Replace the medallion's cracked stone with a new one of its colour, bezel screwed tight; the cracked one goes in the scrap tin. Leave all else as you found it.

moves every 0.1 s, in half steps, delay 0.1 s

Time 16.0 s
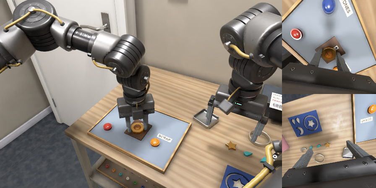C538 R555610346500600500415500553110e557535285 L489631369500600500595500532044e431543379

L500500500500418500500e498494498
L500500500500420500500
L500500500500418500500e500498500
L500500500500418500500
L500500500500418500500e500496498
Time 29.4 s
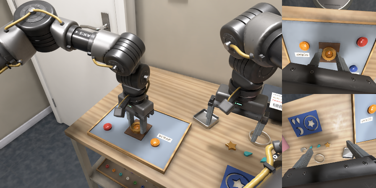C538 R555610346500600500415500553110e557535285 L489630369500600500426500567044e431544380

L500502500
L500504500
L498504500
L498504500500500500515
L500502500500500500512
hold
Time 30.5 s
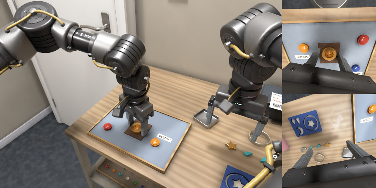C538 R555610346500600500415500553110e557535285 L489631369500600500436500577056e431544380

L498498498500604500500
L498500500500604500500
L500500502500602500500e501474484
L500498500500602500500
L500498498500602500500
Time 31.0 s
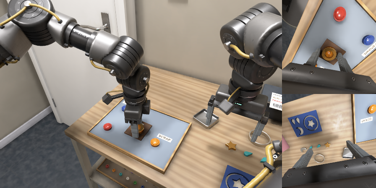C538 R555611346500600500415500553110e557535285 L489631369500600500526500596056e431537376

L500500500500602500500
L500500502500604500500e504474480
L500498500500602500500e503480484
L500498500500602500500
L498500500500604500500e500500500
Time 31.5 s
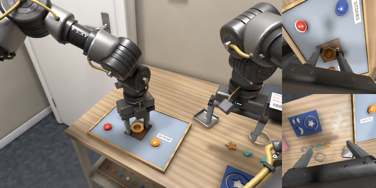C538 R555610346500600500415500553110e557535285 L489631369500600500597500524056e432531371

L500500500500604500500
L500500500500602500500e500500500
L500500498500602500500e499504504
L500500500500602500500
L500500500500604500500e498500502
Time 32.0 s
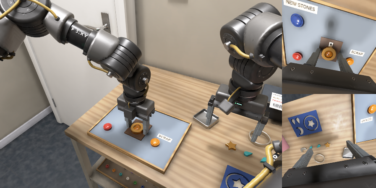C538 R555610346500600500415500553110e557535285 L489631369500600500580500440056e432531371

L498498500500604500500
L500500502500602500500e498500502
L500500500500602500500e499504504
L500500500500604500500e500502502
L500500500500604500500e500500500
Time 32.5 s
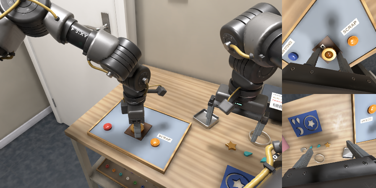C538 R555610346500600500415500553110e557535285 L489631369500600500486500401056e432531371

L500500500500604500500e499504504
L500500500500602500500
L500500500500602500500e500502502
L498500500500602500500
L498500502500602500500e500502502
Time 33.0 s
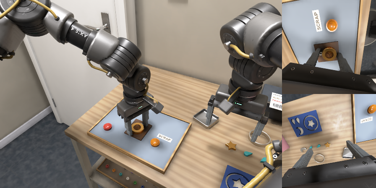C538 R555610346500600500415500553110e557535285 L489631369500600500415500448056e432531371

L500500500500602500500
L500500500500596500500
L498500500500560500500
L498500500500522500500
hold
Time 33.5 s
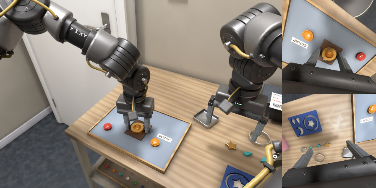C538 R555610346500600500415500553110e557535285 L489631369500600500404500528056e432529369

hold
L500498500500500500460
L500498500500500500460
L500500500500500500460
L500500500500500500460
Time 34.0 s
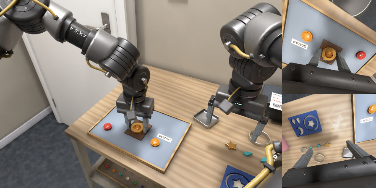C538 R555610346500600500415500553110e557535285 L489631369500600500405500530045e432529369

L500500500500500500490
L500500500500500500490
L500500500500500500490
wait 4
L500500500500464500500
L500500500500430500500
L500500500500418500500
L500498500500418500500
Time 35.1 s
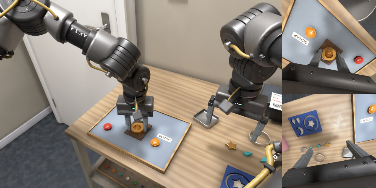C538 R555610346500600500415500553110e557535285 L489631369500600500400500505044e432530371

L500498500500418500500
L500498500500418500500
L500498500500418500500
L500498500500418500500
L500500500500418500500
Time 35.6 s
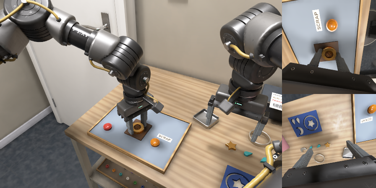C538 R555610346500600500415500553110e557535285 L489631369500600500426500433044e432535375

L500500498500418500500
L500500500500418500500
L500500500500424500500
L500498500500448500500
L500498500500474500500
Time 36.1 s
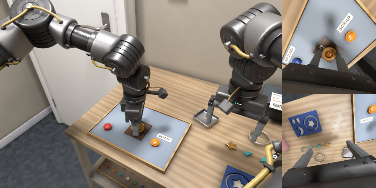C538 R555610346500600500415500553110e557535285 L489631369500600500492500400044e431541378

L500500500500490500500
hold
hold
hold
L500498500
L500496500
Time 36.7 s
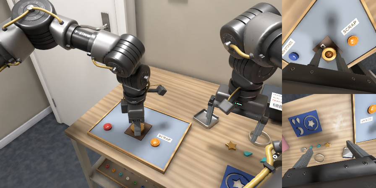C538 R555610346500600500415500553110e557535285 L489631369500600500505500400044e431542379

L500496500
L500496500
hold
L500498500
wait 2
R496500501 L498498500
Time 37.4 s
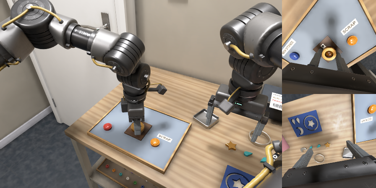C538 R555610346500600500415500553110e557535285 L489630369500600500505500400044e431541378

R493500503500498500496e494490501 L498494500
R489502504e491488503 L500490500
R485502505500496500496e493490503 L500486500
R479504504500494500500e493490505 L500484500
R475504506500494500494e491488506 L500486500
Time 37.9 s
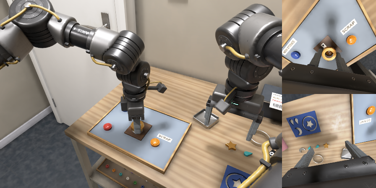C538 R553611346500600500415500552102e555533286 L489628369500600500505500400044e431540378

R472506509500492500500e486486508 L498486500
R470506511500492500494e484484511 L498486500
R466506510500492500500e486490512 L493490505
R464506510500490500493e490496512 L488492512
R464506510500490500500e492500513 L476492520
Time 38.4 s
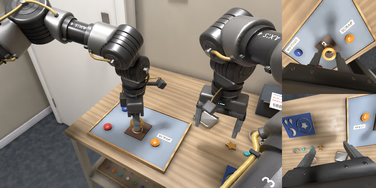C538 R545613349500600500411500546090e552530289 L488624369500600500505500400044e429537378

R461508511500490500493e489500514 L464490530
R461510513500490500500 L454492538
R461510513500490500494 L447494545
R461510513500490500500 L440492548
R461510511500488502493 L438492550
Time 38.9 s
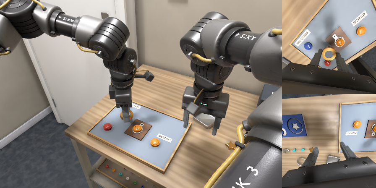C538 R535615352501600500407501537070e548530294 L478622378500600500505500400044e419535385

R461508511500490502500 L435492553e436486527
R461508511500490500495 L433494555
R464506510500490500500 L433492557
R468506510502492500495 L435492557
R472506509502494500500 L440492552
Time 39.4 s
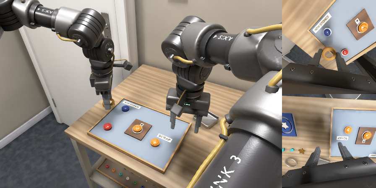C538 R524617355500600500404500528058e545531299 L461620393500600500505500400044e401533393

R477506506500494500500 L447494547
R481504505500494500500 L454494540
R483502505500494500497 L461496534
R487500502 L473498524
R492500501 L485498514502500500500
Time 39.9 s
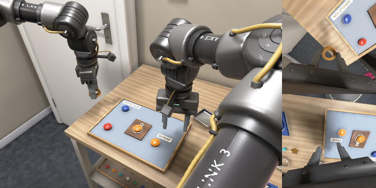C538 R518619357500600500402500522050e542532303 L447619405500600499505499400044e388532397

L493498507
hold
hold
hold
R493502503500496500500
R487502506500494500500
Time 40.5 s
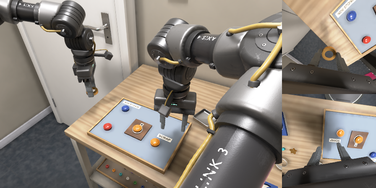C538 R517619357500600500402500522050e542532303 L445619407500600500505500400044e386532397

R476502510500490500500e481494515
R465504514500486500497
R454506516500480500500
R450508519500478500500
R447510523500478500500
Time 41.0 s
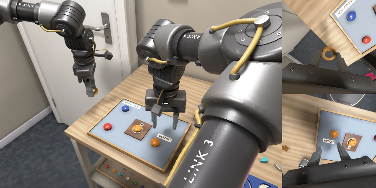C538 R510620360500600500400500510048e536532308 L445619407500600500505500400044e386532397

R445510523500476500500
R447510521500476500500
R450510519500478500497
R454512516500480500500e464500522
R463512514502484500500
